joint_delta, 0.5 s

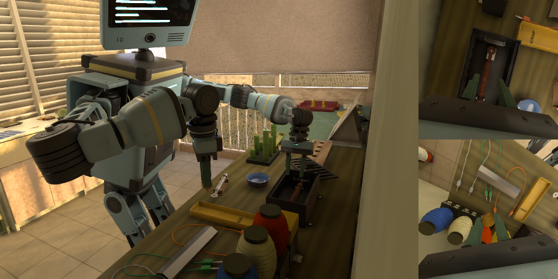R joints 90 70 -66 122 -88 102 -156, 374 -342 289, 0 0 -100, -45 90 0, 26. L joints 92 9 -89 48 -82 74 -65, 591 38 144, -6 -30 -95, -98 20 0, 39. Torso joints 493. Base. Camera 591 -940 609, -30 90 -32, 95 30 -6

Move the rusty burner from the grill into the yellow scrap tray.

R500500500500500500500474 L461471495433493471454500 B500500500
